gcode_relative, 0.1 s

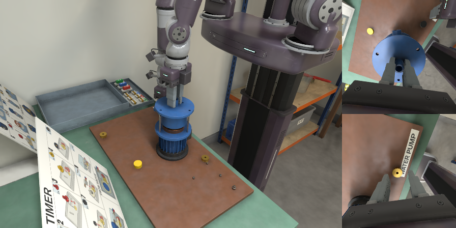R 306 -169 62, 0 0 -100, -90 -43 0, 44. L 387 5 225, 0 0 -100, -96 -27 0, 21. Base. Camera 784 547 639, -48 -67 -57, -83 56 3

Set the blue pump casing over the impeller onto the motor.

T2 G91 G1 X-0.4 Y0.1 Z-2.2 A0.0 B0.0 C0.0 S0.0
